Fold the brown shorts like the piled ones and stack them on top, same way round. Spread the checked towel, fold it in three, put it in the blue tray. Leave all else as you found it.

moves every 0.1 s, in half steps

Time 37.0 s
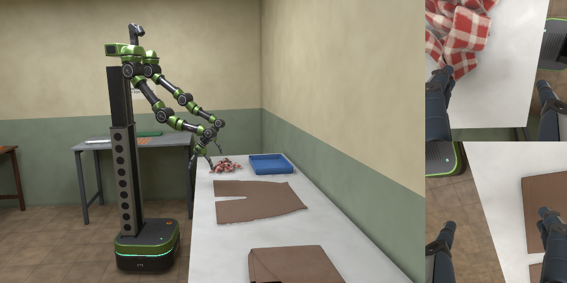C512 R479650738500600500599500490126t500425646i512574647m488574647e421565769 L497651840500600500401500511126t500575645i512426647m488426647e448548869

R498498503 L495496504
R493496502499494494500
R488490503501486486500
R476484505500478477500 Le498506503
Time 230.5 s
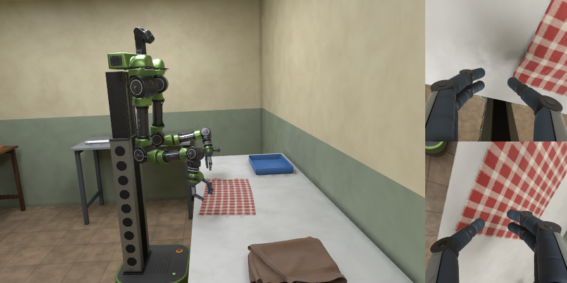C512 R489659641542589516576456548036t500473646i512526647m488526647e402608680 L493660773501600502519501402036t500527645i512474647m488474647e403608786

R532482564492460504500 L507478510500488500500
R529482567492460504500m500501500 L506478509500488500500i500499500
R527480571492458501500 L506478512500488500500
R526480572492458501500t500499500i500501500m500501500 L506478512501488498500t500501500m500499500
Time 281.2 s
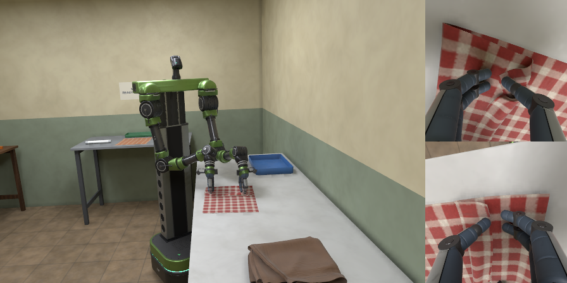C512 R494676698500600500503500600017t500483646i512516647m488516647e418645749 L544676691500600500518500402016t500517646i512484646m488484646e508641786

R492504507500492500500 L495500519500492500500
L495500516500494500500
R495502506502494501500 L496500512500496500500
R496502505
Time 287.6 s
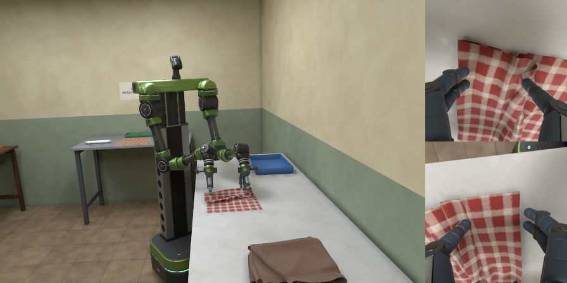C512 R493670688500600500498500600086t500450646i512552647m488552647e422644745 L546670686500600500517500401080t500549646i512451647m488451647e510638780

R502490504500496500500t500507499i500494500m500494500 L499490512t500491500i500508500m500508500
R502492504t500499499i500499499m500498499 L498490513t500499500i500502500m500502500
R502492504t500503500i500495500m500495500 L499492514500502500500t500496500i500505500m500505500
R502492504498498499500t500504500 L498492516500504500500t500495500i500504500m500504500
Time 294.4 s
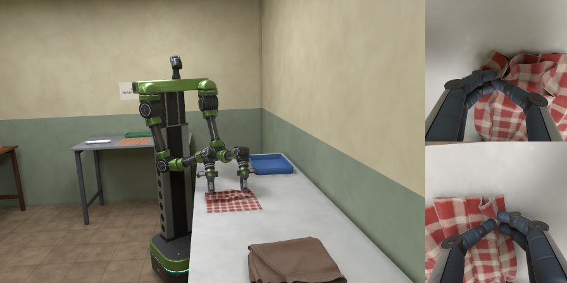C512 R495676690502600504495496600000t500492642i512509645m488509645e421644745 L545676692500600503506503400000t500504641i512493644m488493644e509640784

R498484506490500500500 L498484506492502501500
R498476509490500500500 L500474507490500500500i500517492
R499466512490498500500 L500466510490500500500
R499462512490500500500t500520489 L500462510490500500500
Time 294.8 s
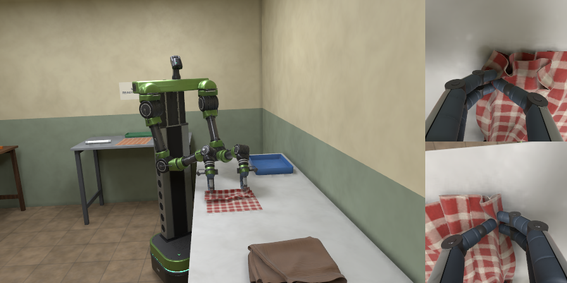C512 R495674690502600499495501600000t500492642i512509645m488509645e420645747 L545674692500600499505499400000t500504641i512493644m488493644e509641787

R499458512490500500500 L500460510490502500500t500482489
R497458510490500500500m500481491 L498458509491502498500
R497458510491500498500 L498458509491502498500
R498458509491500498500 L498458509493502500500
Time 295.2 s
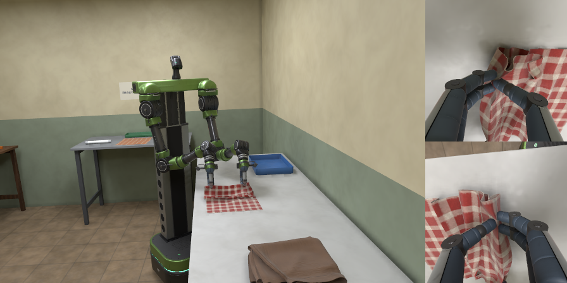C512 R495666692502600492495508600000t500492642i512509645m488509645e420645747 L545666694501600492504492400000t500504641i512493644m488493644e508642789

R498460509493500500500 L500458507492500501500
R500458507493500500500 L498458506493500500500
R498458506493500500500 L498458506493500500500
R497454508493500500500 L498456506493500500500
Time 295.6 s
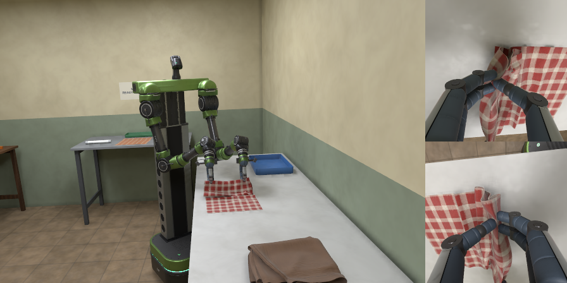C512 R495658693503599488495512599000t500492642i512509645m488509645e422645747 L545659695501599487504487401000t500504641i512493644m488493644e508642789

R497452508493500500500 L498450506493500500500
R498448509493500500500 L498448506493502500500
R498448506493500500500 L499446504493502500500
R498446506493500500500 L501446506
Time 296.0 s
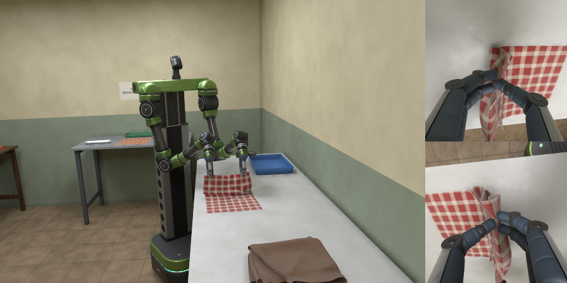C512 R495650694503599483495517598000t500492642i512509645m488509645e424644747 L545650696501599483503483402000t500504641i512493644m488493644e509642788

R498446506493500500500 L499446504494500501500
R498446506493500500500 L499446504494500501500
R498448506493500500500 L498448506493500500500
R498450506494500498500 L498450506493500500500
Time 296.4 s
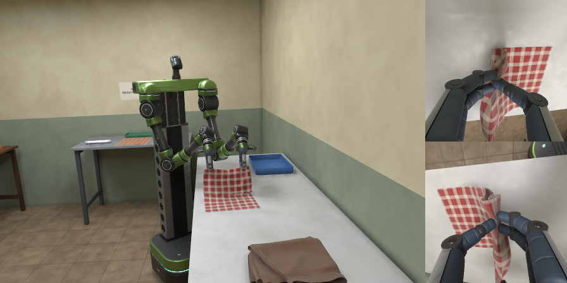C512 R495640695504598479495521598000t500492642i512509645m488509645e428643747 L545641696501598479503479402000t500504641i512493644m488493644e511641786

R498454506493500500500 L499452504493500500500
R498454506493500500500 L499454504493502500500
R499458504493500500500 L498458503493502500500
R498464503494500498500 L498464503493500500500
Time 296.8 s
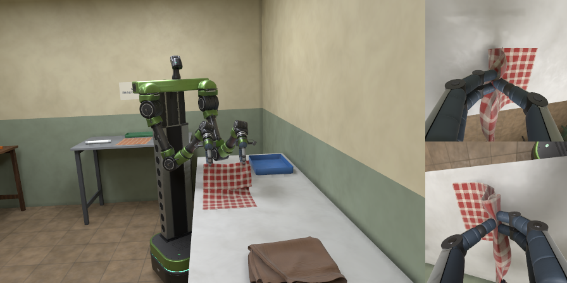C512 R495632695504597475495525597000t500492642i512508645m488509645e432642746 L545633697501597475502475403000t500504641i512493644m488493644e512640784

R498470503494500498500 L498468503493500500500
R498474503493500500500 L499472504493500500500
R499480504493500500500 L499480504
R498486503493500500500 L499486502494500501500
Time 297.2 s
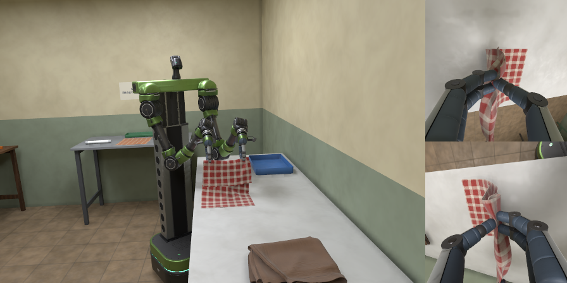C512 R495628696505596471495529596000t500492642i512508645m488509645e433641746 L545628697501596471502471404000t500504641i512493644m488493644e513639784

hold
hold
hold
hold
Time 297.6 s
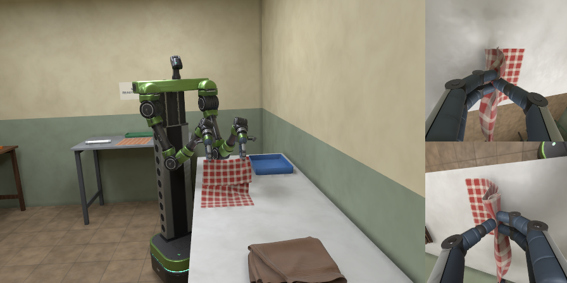C512 R495627696505595469495531595000t500492642i512508645m488509645e433641747 L545627697500595469502469405000t500504641i512493644m488493644e513639784

hold
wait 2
R497504500 L497504500
R496510499501498498500 L494510498
R491518498503498500500 L490518497501500498500
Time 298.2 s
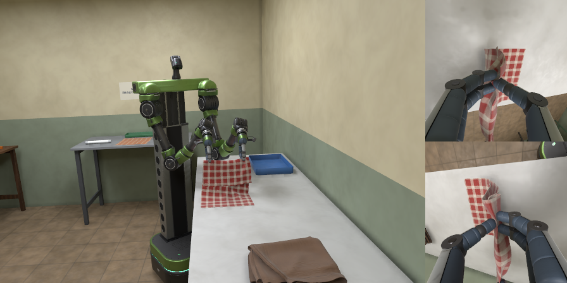C512 R494628696505595470495530595000t500492642i512508645m488509645e433642747 L545628697500595470502470405000t500504641i512493644m488493644e513640785

R490524497 L488524496503500500500
R488532496503498500500 L486532495
R488538496 L486538495503500500500
R487538498503498500500 L488538496503500500500
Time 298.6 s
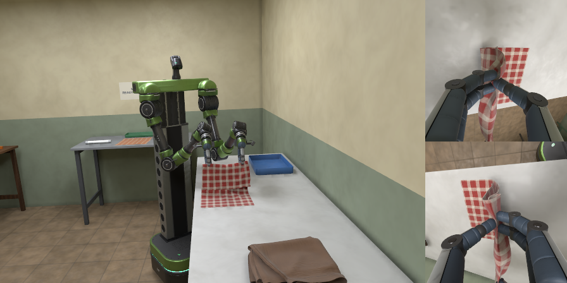C512 R493634695506596472494529596000t500492642i512508645m488509645e428643747 L543634695501596471502471404000t500504641i512493644m488493644e511641787

R490536500 L490536497
R492532501503498500500 L492530501503500500500
R494528505503498500500 L492528507
R496526512503498500500 L495526514503500500500
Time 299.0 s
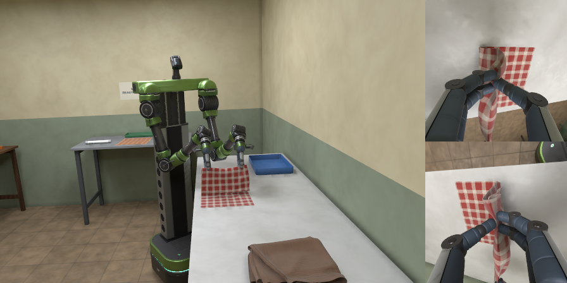C512 R492640695506596473493527596000t500492642i512508645m488509645e423644749 L542640696501596473502473404000t500504641i512493644m488493644e509642789

R495524519503498500500 L495526519503500500500
R495526526503498500500 L496526525503500500500
R495524529503498500500 L495524529503500500500
R495524534503498500500 L496524532504500501500
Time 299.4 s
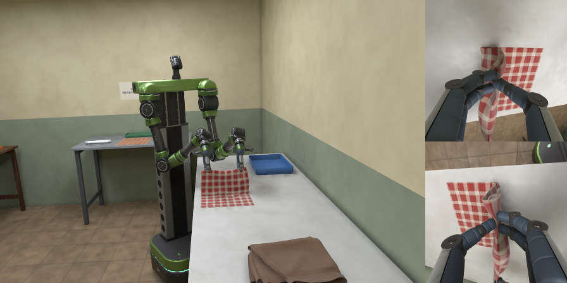C512 R491645699506597475492525596000t500492642i512508645m488509645e419645750 L541645700501597475502475403000t500504641i512493644m488493644e507643793

R495524536504498498500 L496522535
R497524538 L497524538504500501500
R497524538506498499500 L495524539
R497524538 L495524539503500500500
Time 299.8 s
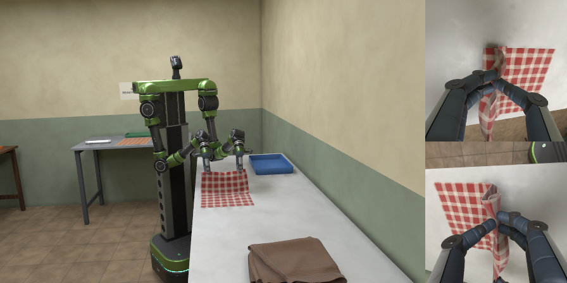C512 R491649706507597477491523597000t500492642i512508645m488509645e415646752 L541649706500597477502477403000t500504641i512493644m488493644e504645799

R497524538504498501500 L497524538503500500500
R496526535 L497526533
R497526530503498500500 L497526530506500499500
R498528529506500499500 L498526529
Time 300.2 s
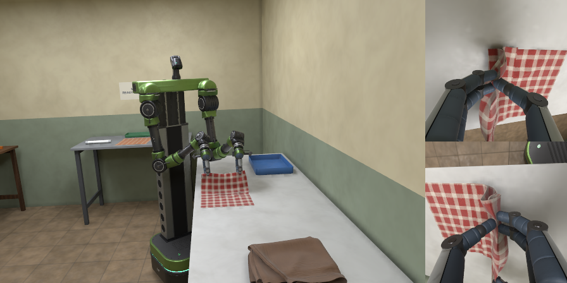C512 R490653711507597479490522597000t500492642i512508645m488509645e411646754 L540653712500598478502478402000t500504641i512493644m488493644e501646805

R497528528506500499500 L498526529506500499500
R497530528506500499500 L497530528506500499500
R498532529506500499500 L497532528506500499500
R498534529507500500500 L497536528506500499500
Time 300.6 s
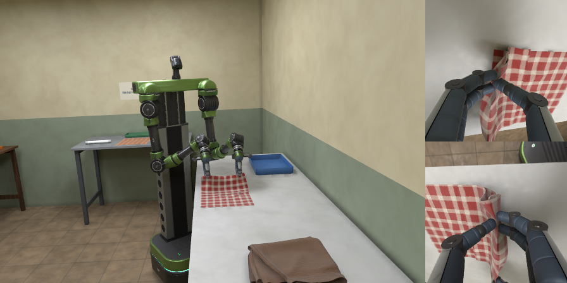C512 R490660716507598483490518598000t500492642i512508645m488509645e408647755 L540659717501598482502482402000t500504641i512493644m488493644e499647809

R498536529 L498536529506500499500
R497536528504500501500 L497536528507500500500
R497536528504500501500 L497536528
R498534526507500500500 L497534528504500501500
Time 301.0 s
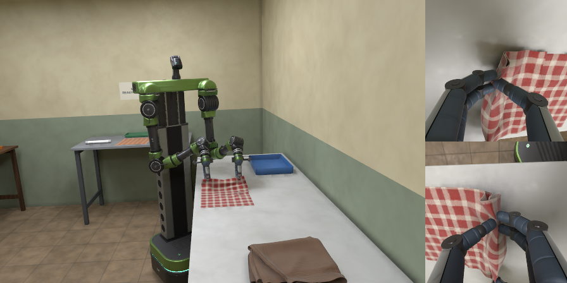C512 R490666721507599486490515598000t500492642i512509645m488509645e405647755 L540666722501599486502486401000t500504641i512493644m488493644e496647813

R498534526507500500500 L498534526504500501500
R497532523507500500500 L497530523506500499500
R497528520 L497528520507500500500
R498524516506500499500 L497524518506500499500
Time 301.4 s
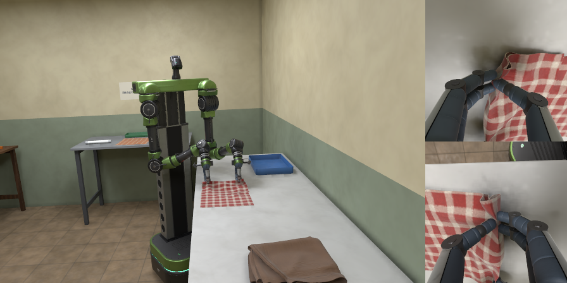C512 R490672725506599489490511599000t500492642i512509645m488509645e403647755 L540672726500599489502489401000t500504641i512493644m488493644e494647817

R499520514506500499500 L499520514506500499500
R499514512507498500500 L499514512506500499500
R498510509 L500508507506500499500
R496506505504500501500
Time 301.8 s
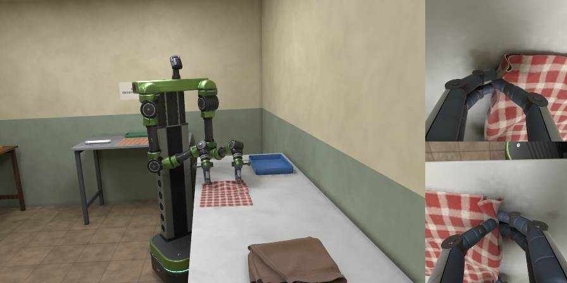C512 R490674727507600493490508599000t500492642i512509645m488509645e403647756 L540674728500600492502492400000t500504641i512493644m488493644e494647818

L499502502
hold
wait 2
Rt500518490i500484492m500483492 Lt500486493i500513494m500513494
R498500503t500517491i500485493m500484493 Lt500489495i500511496m500511496
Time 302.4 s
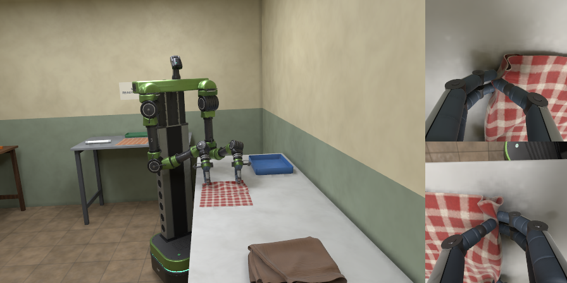C512 R490674727506600494490507599000t500492642i512509645m488509645e403647756 L540674728501600493502493400000t500504641i512493644m488493645e494647818

R499500504t500512494i500490495m500489495 L498500503t500494497i500507497m500507497
R498500506t500500501i500500499m500500499 Lt500505501i500498500m500498500
R500500507t500491503i500507501m500507501 L499498504t500513504i500491502m500491502
R498500509t500489504i500509502m500509502
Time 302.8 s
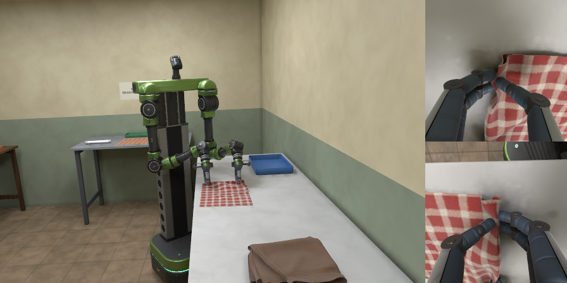C512 R489674728506600494490507599007t500488644i512512645m488512645e403647756 L540674728501600493502493400005t500511644i512489645m488489646e494647818

Rt500486503i500512502m500511502 Lt500514503i500488502m500488502
R498498506t500493501i500507501m500506501 L498498503t500506501i500494501m500494501
R499494502t500496500i500505500m500505500 L498494503t500506500i500494500m500494500
R499490502t500498500i500503500m500503500 L499490502502500501500
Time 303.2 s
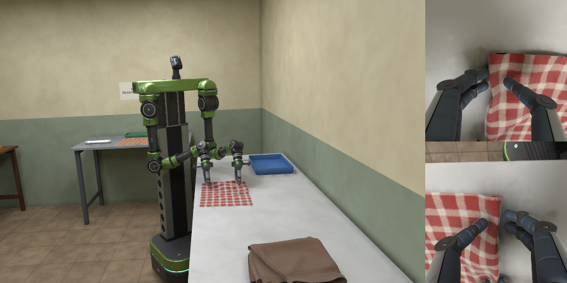C512 R489674729506600494490507599025t500478646i512521647m488520647e402647756 L540674728501600493502493400022t500520645i512481647m488481647e493647818

R498484499t500498500m500503500 L497484500t500504500i500496500m500496500
R498480499t500497500i500503500m500503500 L498478499t500503500i500496500m500496500
R497476498 L498474499t500503500
R497474498t500497500i500503500m500503500 L498472499503500500500t500503500i500496500m500496500
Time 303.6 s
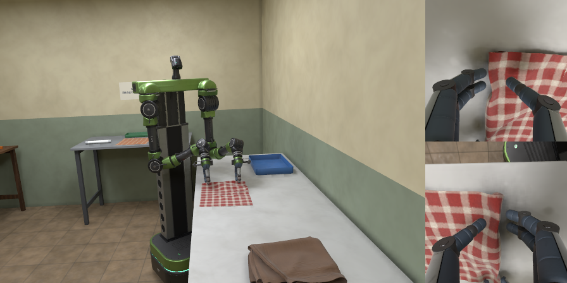C512 R489671728506600494490507599032t500475646i512524647m488524647e403647755 L540670728500600494502494400031t500525645i512476647m488476647e494647817

R498474496 L500474497
R498476496t500498500i500502500m500502500 L500478497t500502500
L498486499
R498492499
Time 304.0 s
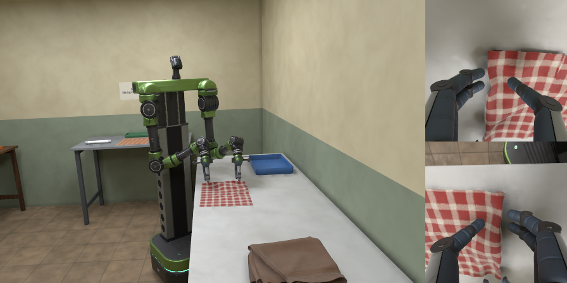C512 R489667728506600494490507599035t500473646i512526647m488526647e405647755 L540667728500600495502495400036t500527645i512474647m488474647e496647814

hold
R499498502
hold
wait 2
R498494489 L498492489
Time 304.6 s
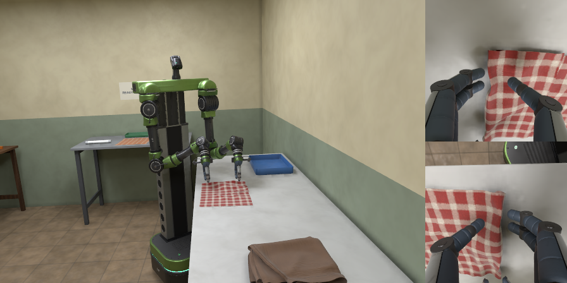C512 R489667728506600494490507599036t500473646i512526647m488526647e405647755 L540667728500600495502495400036t500527645i512474647m488474647e496647814

R498488476500502503500 L499488474500502500500
R498484453 L499484454
R497484438502504504500 L500484437
R498486420 L500484420
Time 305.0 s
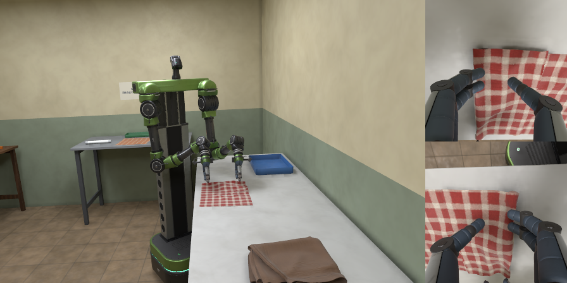C512 R489665719504600495491506599036t500473646i512526647m488526647e408647755 L540665719500600495501495400036t500527645i512474647m488474647e499646808

R498486410502504501500t500499500i500501500m500501500 L500484407503500500500t500501500i500499500m500499500
R497488405502504501500 L501486403
R495488404502504501500 L501486400500502500500
R496490409500504503500 L500490407500502500500
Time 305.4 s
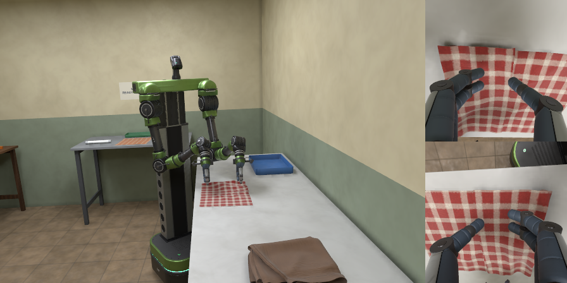C512 R489663704503600496493504600037t500472646i512527647m488527647e414646751 L540663704500600497501497400038t500528645i512473647m488473647e506644794

R497492415500504503500 L500492414
R498496423 L498496423
R498500430500502500500 L499500429
R496502432500502500500 L500502430
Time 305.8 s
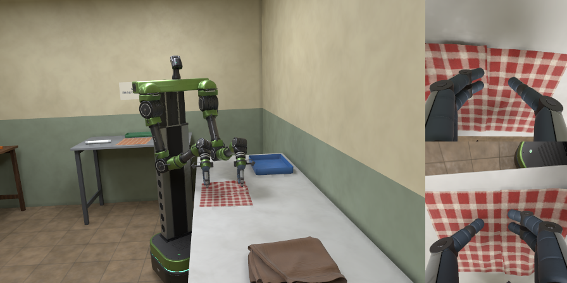C512 R489662688502600497495503600038t500472646i512527647m488527647e419645747 L541662688500600497500497400038t500528645i512473647m488473647e509639782

R496504432500504500500 L500506430
R498508430 L499506429500502500500
R498510430 L499510429
R499510432499502502500 L500510430
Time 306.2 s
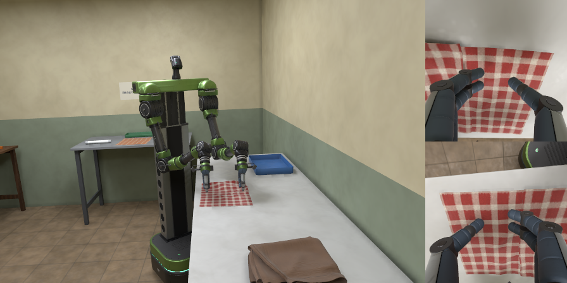C512 R489664676502600498497502600038t500472646i512527647m488527647e422644742 L541664675500600498500498400038t500528645i512473647m488473647e511634772

R498512433499504502500 L501512433
R498512436 L501510436
R498512440500504500500 L500510440
R498510446 L499510444
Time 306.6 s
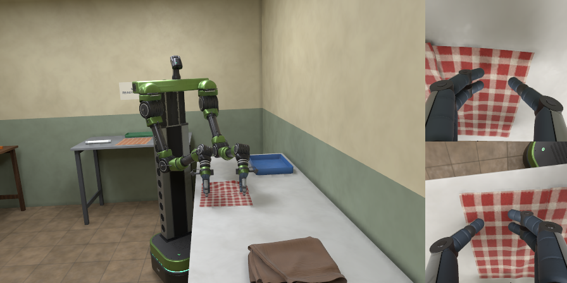C512 R488666664501600498499502600038t500472646i512527647m488527647e426642736 L541666663500600498500498400038t500528645i512473647m488473647e513628763

R499510452 L499510452
R499510459500502500500 L499508459501502498500
R498508466 L500508467
R498504476500504500500 L500506477
